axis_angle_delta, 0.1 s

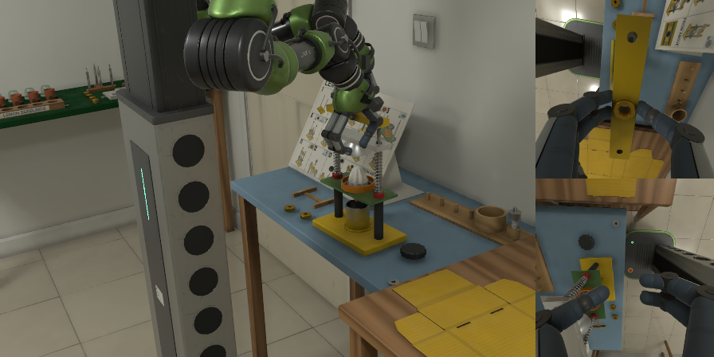R 222 -160 281, 0 1 -100, -99 -13 0, 34, tips 0 -26 129, 12 25 130, -12 25 130. L 330 -14 314, -2 -1 -100, 100 7 -2, 25, tips 0 21 144, 12 -21 146, -12 -21 146. Base. Camera -492 -1212 732, 41 84 -37, 89 -46 -7

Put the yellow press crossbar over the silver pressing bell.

right position: 0.0 0.0 0.0; gripper: 3.4; thumb: 0.0 0.0 -0.1; index: 0.0 0.0 0.0; middle: 0.0 0.0 0.0
left position: -0.1 -0.1 -0.5; rotation: -0.65 0.76 -0.01 0.5; gripper: 1.1; thumb: 0.0 -3.1 -1.4; index: 0.0 2.8 -1.3; middle: 0.0 2.7 -1.2
base: 0.0 0.0 0.0
